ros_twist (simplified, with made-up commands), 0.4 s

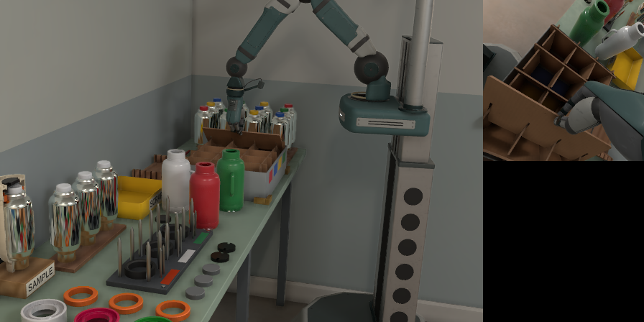R 499 -74 167, -17 -57 -80, 28 75 -60, 0, tips 15 41 124, 17 53 126, 6 45 63. Base. Camera 312 2149 689, 8 -96 -27, -100 -9 4

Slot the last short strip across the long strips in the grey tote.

twist: {linear: {x: 0.001, y: 0.006, z: -0.042}, angular: {x: -0.01, y: 0.00, z: 0.00}}
gripper: {position: 0.000}
thumb: {thumb_x: 0.000, thumb_y: 0.000, thumb_z: 0.000}
index: {index_x: 0.000, index_y: 0.000, index_z: 0.000}
middle: {middle_x: 0.000, middle_y: 0.000, middle_z: 0.000}
cmd_vel: {linear: {x: 0.000, y: 0.000}, angular: {z: 0.000}}
